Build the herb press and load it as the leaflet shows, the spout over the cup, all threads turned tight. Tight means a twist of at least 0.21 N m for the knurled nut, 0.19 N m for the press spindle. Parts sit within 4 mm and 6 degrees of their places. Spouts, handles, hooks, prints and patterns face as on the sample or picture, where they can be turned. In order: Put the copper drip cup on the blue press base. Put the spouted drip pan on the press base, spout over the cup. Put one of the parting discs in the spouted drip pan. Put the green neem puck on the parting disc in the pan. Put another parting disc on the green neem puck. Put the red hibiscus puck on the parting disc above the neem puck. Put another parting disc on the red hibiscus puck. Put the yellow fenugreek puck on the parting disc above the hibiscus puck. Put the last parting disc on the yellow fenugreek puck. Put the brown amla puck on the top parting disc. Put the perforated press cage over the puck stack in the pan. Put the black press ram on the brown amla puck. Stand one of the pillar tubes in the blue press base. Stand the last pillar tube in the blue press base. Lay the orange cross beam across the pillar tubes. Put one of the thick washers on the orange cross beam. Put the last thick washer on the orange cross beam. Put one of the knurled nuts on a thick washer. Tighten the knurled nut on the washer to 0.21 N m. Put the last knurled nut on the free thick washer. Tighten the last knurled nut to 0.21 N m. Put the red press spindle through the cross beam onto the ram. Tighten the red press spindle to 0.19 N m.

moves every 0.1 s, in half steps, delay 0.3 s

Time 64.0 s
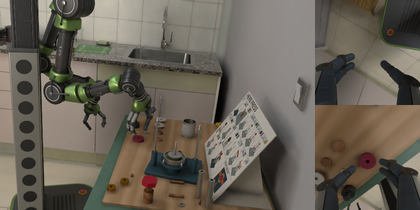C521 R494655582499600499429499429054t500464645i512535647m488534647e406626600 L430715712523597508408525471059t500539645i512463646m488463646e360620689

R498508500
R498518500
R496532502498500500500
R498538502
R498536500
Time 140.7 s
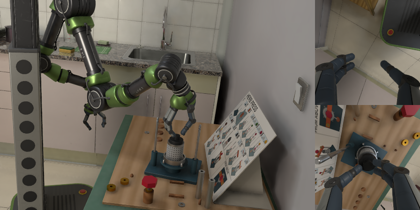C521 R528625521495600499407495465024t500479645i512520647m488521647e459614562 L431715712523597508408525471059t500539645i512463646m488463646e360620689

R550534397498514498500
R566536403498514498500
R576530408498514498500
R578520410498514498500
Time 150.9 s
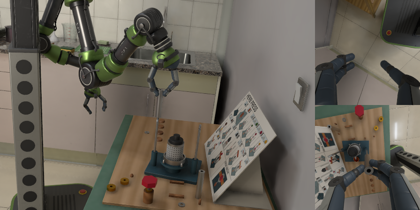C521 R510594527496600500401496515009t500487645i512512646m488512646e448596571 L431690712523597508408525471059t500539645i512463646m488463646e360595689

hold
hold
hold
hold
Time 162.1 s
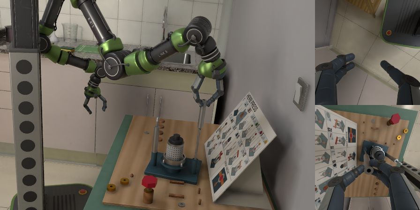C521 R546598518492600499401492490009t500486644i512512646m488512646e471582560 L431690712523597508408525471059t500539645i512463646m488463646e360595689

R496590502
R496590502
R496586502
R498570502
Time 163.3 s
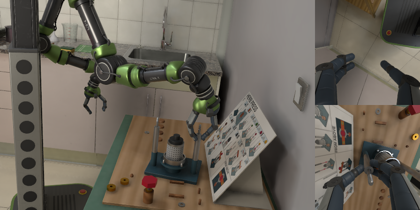C521 R546627518492600498401492490013t500484645i512514646m488514646e464588566 L431690712523597508408525471059t500539645i512463646m488463646e360595689

Rt500500501i500502500m500503500
Ri500502500
R496498502t500498500
Rt500499500
Rt500499500
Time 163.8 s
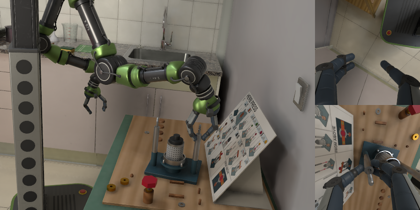C521 R546627518492600498401492490017t500482645i512517646m488517646e464588566 L431690712523597508408525471059t500539645i512463646m488463646e360595689

hold
R498494502
R498480502
R496462500t500495500i500505500m500505500
R492452492500498500500t500490500i500510500m500509500
R480454482i500509500m500509500
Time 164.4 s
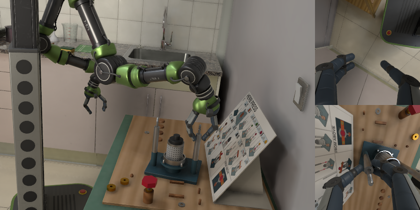C521 R546627518492600498401492490019t500481645i512518646m488518646e464588566 L431690712523597508408525471059t500539645i512463646m488463646e360595689

R457468459500496498500
R429482438500494498500
R408494422502492498500
R396496418502492498500
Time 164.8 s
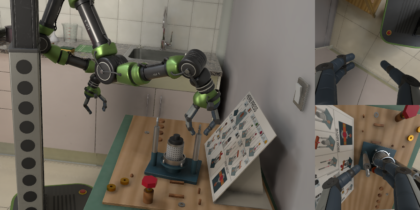C521 R545620516492600498401492489036t500473645i512526647m488526646e464587563 L431690712523597508408525471059t500539645i512463646m488463646e360595689

R390496422502490496500
R386494428500490496500
R383490432500488496500
R383482434502490496500
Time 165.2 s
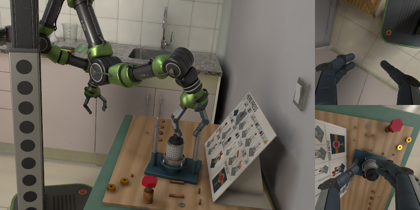C521 R529619502494600499401494484039t500471645i512527647m488527646e456589558 L431690712523597508408525471059t500539645i512463646m488463646e360595689

R383476434502488496500
R383472436502490496500
R385470436500490498500
R391468438502490498500
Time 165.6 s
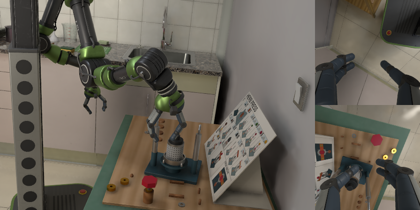C521 R510617490497600499403497478039t500471645i512527647m488527646e448589554 L431690712523597508408525471059t500539645i512463646m488463646e360595689

R403474444502492498500
R419482450502494498500
R441496463
R463506475500498500500
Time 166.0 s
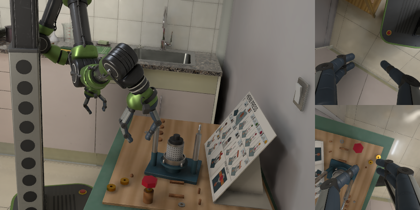C521 R490612478499600500404499472039t500471645i512527647m488528646e442587546 L431690712523597508408525471059t500539645i512463646m488463646e360595689

R480508490
hold
R498500502
hold
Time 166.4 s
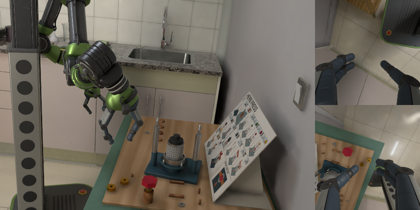C521 R480612471500600500405500470039t500471645i512527647m488528646e439586543 L430690712523597508408525471059t500539645i512463646m488463646e360595689

hold
hold
hold
R500498500
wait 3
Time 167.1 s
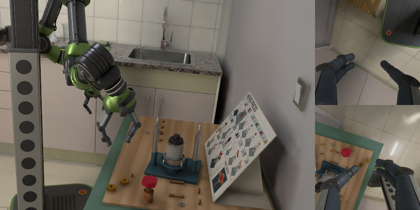C521 R480612471500600500405500470039t500471645i512527647m488528646e439586543 L431690712523597508408525471059t500539645i512463646m488463646e360595689

B500501501
B503505511
B508512528
B512520546
B515526557
B516528560
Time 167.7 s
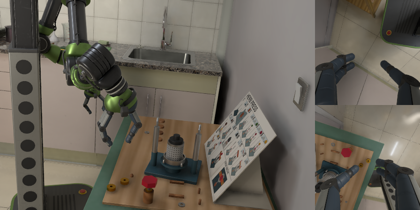C521 R484612473500600501405500468039t500471645i512527647m488528646e443586547 L429690713523597509408525469059t500539645i512463646m488463646e359595690

B514525553
B510517539
B505508520
hold
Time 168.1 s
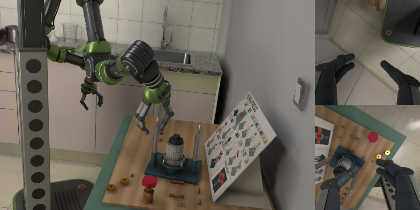C521 R509612500500600500411500455039t500471645i512527647m488528646e457586564 L422690729522597511414525456059t500539645i512463646m488463646e356595695

hold
hold
hold
hold
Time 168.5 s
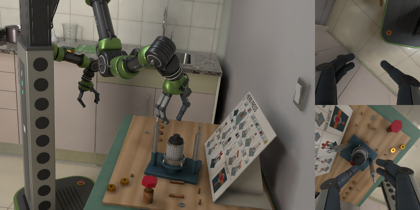C521 R520612514500600500414500448039t500471645i512527647m488528646e464586574 L416690737521597513417525450059t500539645i512463646m488463646e353595698

hold
hold
hold
hold
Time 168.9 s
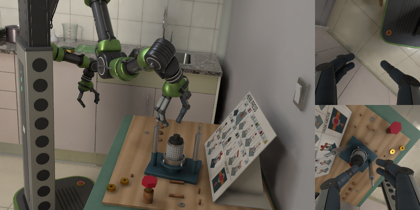C521 R521612514500600500414500448039t500471645i512527647m488528646e464586574 L417690736521597513417525450059t500539645i512463646m488463646e353595698

hold
hold
hold
B503503508
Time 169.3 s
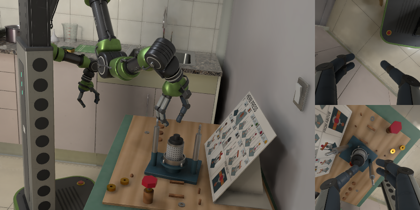C521 R521612513500600500414500448039t500471645i512527647m488528646e464586574 L417690736521597513417525450059t500539645i512463646m488463646e353595698

B510508523
B518514542
B524519556
B527521563
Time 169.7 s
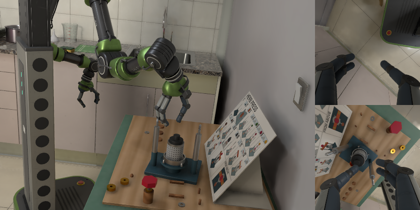C521 R523612516500600500415500447039t500471645i512527647m488528646e467586578 L416690737521597514418525449059t500539645i512463646m488463646e353595699

B527521562
B523518554
B517514540
B508507521
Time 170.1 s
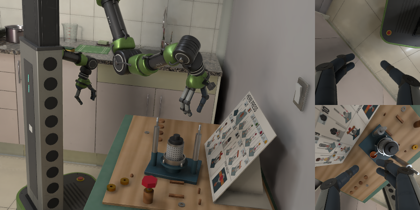C521 R549612551500600500425500434039t500471645i512527647m488528646e485586604 L408690752518597516427524436059t500539645i512463646m488463646e352595703

hold
hold
hold
hold
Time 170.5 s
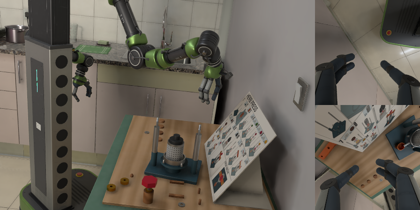C521 R562612575500600499432499427039t500471645i512527647m488528646e491586617 L401690761517597518434524429059t500539645i512463646m488463646e350595706

hold
hold
hold
hold
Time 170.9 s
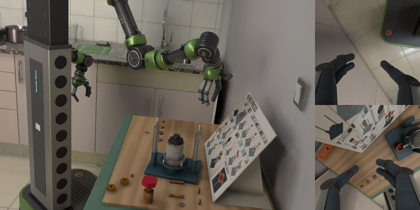C521 R562612573500600500432500427039t500471645i512527647m488528646e491586616 L401690759517597518434525430059t500539645i512463646m488463646e350595705

hold
R506500506500504500500
R518504518500508500500
R535524541500518500500
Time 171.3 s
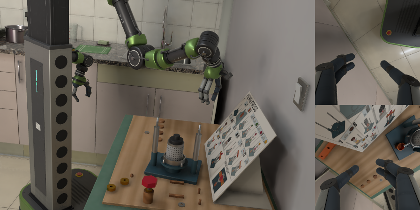C521 R562612574500600500432500427039t500471645i512527647m488528646e491586616 L401690760517597518434525429059t500539645i512463646m488463646e350595706

R549546559500526500500
R558562573498536500500
R560566579498540500500
R558564579498544500500
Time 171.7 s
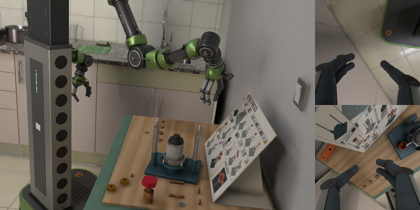C521 R566615577500600500427500432039t500471645i512527647m488528646e491587620 L401690760517597518434525429059t500539645i512463646m488463646e350595706

R554560577500544500500
R556556575498546498500
R559556571498544498500
R567558565498544498500
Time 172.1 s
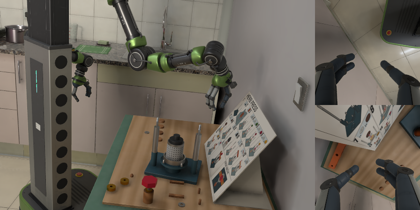C521 R576626591498600500412499452039t500471645i512527647m488528646e491590629 L401690760517597518434525429059t500539645i512463646m488463646e350595706

R573560554500544500500
R581566534500544500500
R586568514500542500500
R576566494498534498500
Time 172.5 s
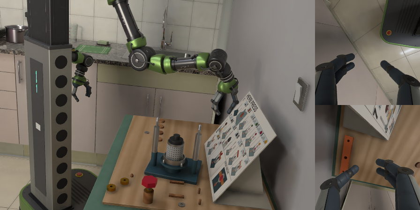C521 R587637603498600500403498477039t500471645i512527647m488528646e494590635 L401690760517597518434525429059t500539645i512463646m488463646e350595706

R560558483498526498500
R536548479498518498500
R520536484500512498500
R506520490
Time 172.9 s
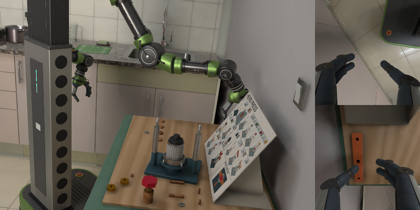C521 R602649606497600500400497501039t500471645i512527647m488528646e506583634 L401690760517597518434525429059t500539645i512463646m488463646e350595706

hold
hold
hold
R498514502500502500500
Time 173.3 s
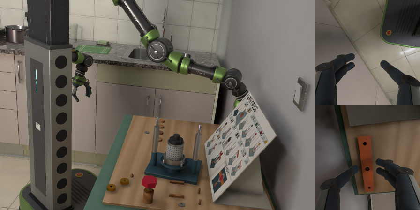C521 R606655603498600500400498508039t500471645i512527647m488528646e510579633 L401690760517597518434525429059t500539645i512463646m488463646e350595706

R498530502
R498542502
R498538502
R498526502
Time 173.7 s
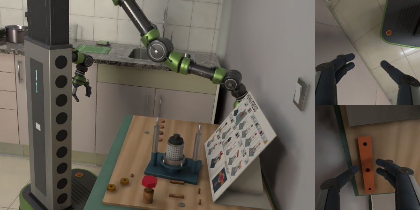C521 R606658603498600500400498509039t500471645i512527647m488528646e511579632 L401690760517597518434525429059t500539645i512463646m488463646e350595706

R498510500
hold
Rt500504500i500496500m500496500
Ri500495500
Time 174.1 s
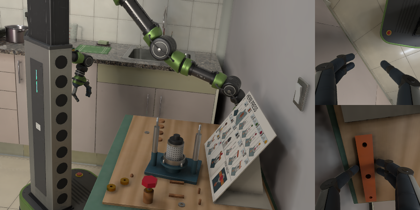C521 R606663603498600500400498509039t500471645i512527647m488528646e513576632 L401690760517597518434525429059t500539645i512463646m488463646e350595706

Rt500504500i500495500m500496500
Rt500504500i500495500m500496500
Rt500504500i500495500m500496500
Rt500499500i500499500m500496500
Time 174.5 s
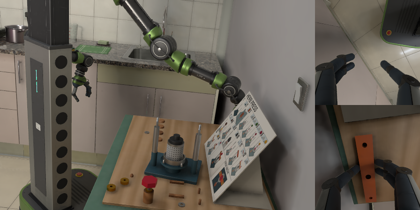C521 R606663603498600500400498509032t500475645i512523647m488524646e513576632 L401690760517597518434525429059t500539645i512463646m488463646e350595706

Rt500504499i500497499m500498499
Rt500512496i500491497m500492498
Rt500521492i500485495m500487495
R498498500t500521491i500484494m500485495
Ri500483494m500484495
Rt500519493
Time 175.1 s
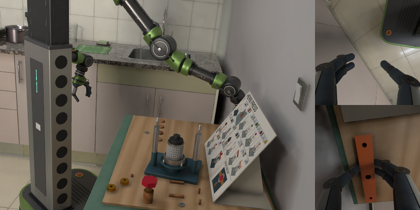C521 R606663603498600500400498509027t500478645i512521646m488521646e513576632 L401690760517597518434525429059t500539645i512463646m488463646e350595706

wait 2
R496482502
R496468506
R489454526498496500500
R483448550498492500500
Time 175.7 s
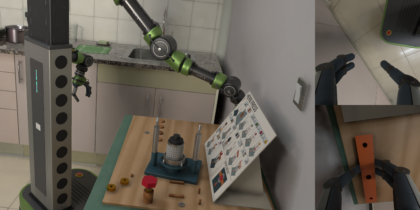C521 R606663603498600500400498509026t500478644i512521646m488521646e513576632 L401690760517597518434525429059t500539645i512463646m488463646e350595706

R472448581500486500500
R466448599500484498500
R462450613500482498500
R462452617500480500500
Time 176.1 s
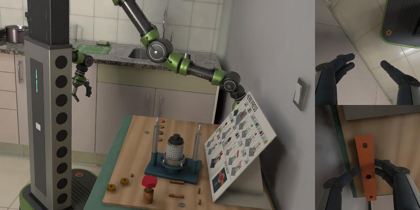C521 R605658607498600500400498507026t500478644i512521646m488522646e508581635 L401690760517597518434525429059t500539645i512463646m488463646e350595706

R462452617502478500500
R462452615502478500500
R462450615502478500500
R464448615500478500500
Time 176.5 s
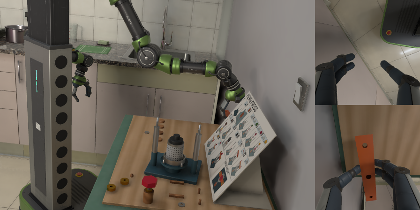C521 R598648628499600499400499495026t500478644i512521646m488522647e495591645 L401690760517597518434524429059t500539645i512463646m488463646e350595706

R464444615500476500500
R464444613502476500500
R464440611502476500500
R464440611502476500500
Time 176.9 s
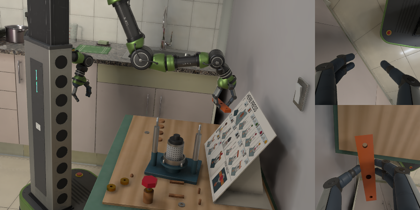C521 R592640648499600499402499481026t500478644i512521646m488522647e488595652 L401690760516597518434524429059t500539645i512463646m488463646e350595706

R464436609502476500500m500483494
R466434609502476500500
R466430607502476500500
R468428607502476500500
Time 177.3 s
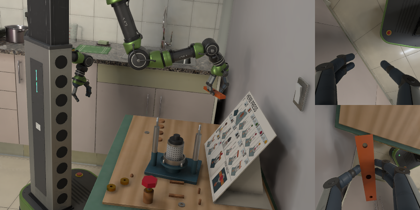C521 R585630668500600499406499467026t500478644i512521646m488522647e485596656 L401690760517597518434525429059t500539645i512463646m488463646e350595706

R468428605502476500500
R468428603502476500500
R468428601500478500500
R470430597500478500500
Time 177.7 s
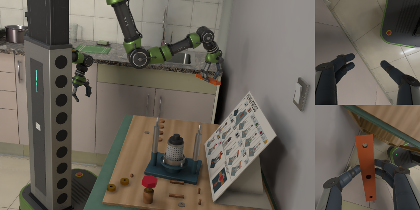C521 R579618687500600499411500454026t500478644i512521646m488521646e486595662 L401690760517597518434525429059t500539645i512463646m488463646e350595706

R474438587500480500500
R478450574502484500500
R483470556502488500500
R487486538502492500500
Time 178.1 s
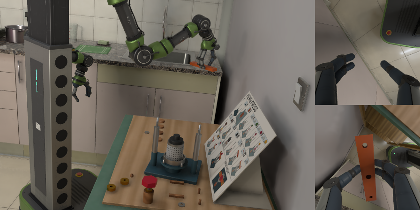C521 R575608703501600499418500443026t500478644i512521646m488521646e489593667 L401690760517597518434525429059t500539645i512463646m488463646e350595706

R492496520
hold
hold
hold
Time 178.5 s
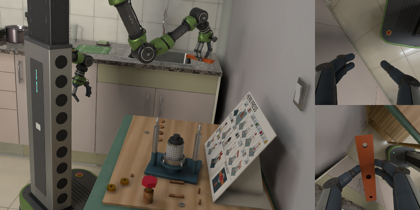C521 R572602714501600499423500436026t500478644i512521646m488521646e491591672 L401690760517597518434525429059t500539645i512463646m488463646e350595706

hold
B494496495
B482489486
B469481475
B458475467
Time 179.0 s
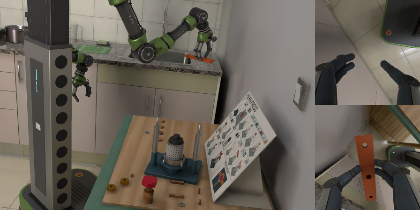C521 R571602715501600500423500436026t500478644i512521646m488521646e491591671 L401690760517597518434524429059t500539645i512463646m488463646e350595705

B450470461
R496498490 B446468459
B447469459
B452472462
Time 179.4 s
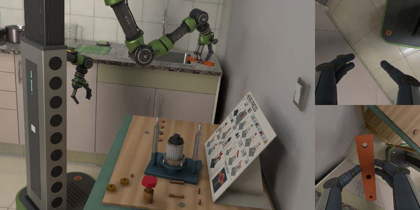C521 R569602687501600499419500442026t500478644i512521646m488521646e484592644 L403690745518597516428524435059t500539645i512463646m488463646e347594691

B460476468
B471482476
B484490486
Rt500518494i500482494m500482493
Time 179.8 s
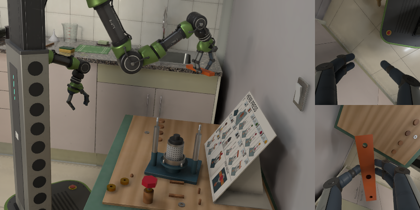C521 R562602641501600500412501452026t500478644i512521646m488521646e474592613 L403690719520597515421525444059t500539645i512463646m488463646e343595674

hold
hold
hold
hold
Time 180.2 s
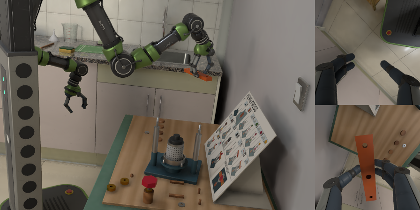C521 R558602629501600500411501455026t500478644i512521646m488521646e471592606 L403690712520597514419525446059t500539645i512463646m488463646e342595671

hold
hold
hold
hold
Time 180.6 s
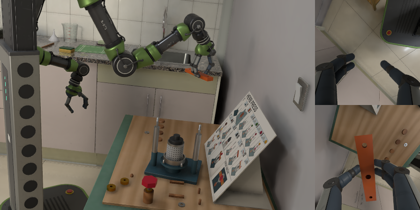C521 R559602630501600499411500455026t500478645i512520646m488521646e471592606 L403690713520597514419524446059t500539645i512463646m488463646e341595671

hold
hold
hold
B498498498
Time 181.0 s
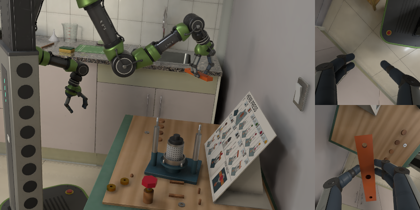C521 R559602630501600500411500455026t500478645i512520646m488521646e471591606 L403690712520597514419524446059t500539645i512463646m488463646e341595671

B494491493
B486480484
B478469476
B471460468
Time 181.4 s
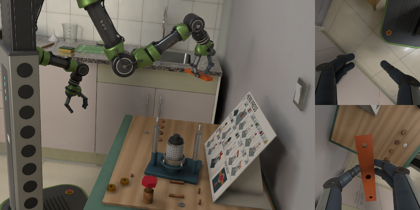C521 R559602629501600499411500455026t500478645i512520646m488521646e470592604 L404690712520597514419524446059t500539645i512463646m488463646e341595670

B466454462
B462450458
B461448457
B461448458
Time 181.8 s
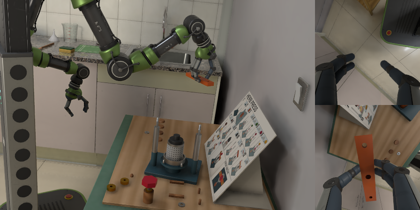C521 R556602599501600499407500462026t500478645i512520646m488521646e466592577 L408690694521597512415524453059t500539645i512463646m488463646e342594654

B464452460
B468457465
B474465471
B481474478
